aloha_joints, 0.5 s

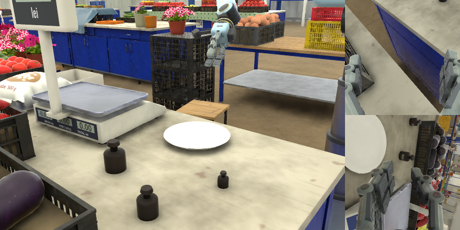R joints -43 67 129 -12 -21 -22, 383 -336 1073, 83 26 -50, 48 14 87, 27. L joints 10 20 93 57 -50 125, 590 257 1058, 75 -48 -47, -61 -76 -20, 104. Torso joints 635. Camera 1208 232 1262, -70 -62 -35, -66 75 -3
[0.168, 0.357, 1.625, 1.002, -0.880, 2.188, 1.00, -0.744, 1.166, 2.249, -0.217, -0.362, -0.383, 0.26, 0.635]

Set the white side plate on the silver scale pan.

[0.168, 0.357, 1.627, 1.000, -0.882, 2.191, 1.00, -0.741, 1.154, 2.245, -0.206, -0.358, -0.402, 0.23, 0.635]
